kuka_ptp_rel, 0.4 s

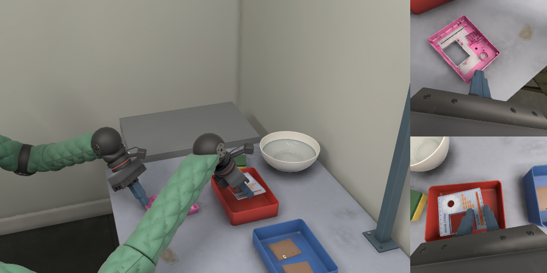R joints 59 16 -48 77 -149 81 31, 1031 -47 75, 55 7 -83, 16 -99 2, 25. L joints 36 29 -39 116 -135 86 8, 744 48 34, 39 -40 -83, -72 -69 0, 0. Torso joints 563. Camera 613 -1046 899, 24 82 -51, 96 -29 -1

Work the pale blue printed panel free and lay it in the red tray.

R: PTP_REL {A1 1.53, A2 1.50, A3 -8.01, A4 -1.29, A5 -0.16, A6 -2.19, A7 11.94}
R: GRIP(0.1)
L: PTP_REL {A1 0.06, A2 -0.02, A3 0.00, A4 0.04, A5 0.02, A6 0.07, A7 0.03}
L: GRIP(0.2)
